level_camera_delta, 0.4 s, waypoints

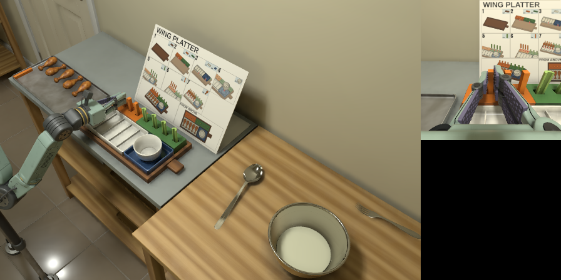R -320 940 1070, 65 15 74, 75 0 -66, 11. Base. Camera 1035, 0 74 68, 100 0 0

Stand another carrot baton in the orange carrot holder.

R500502500500500500496 B500500500
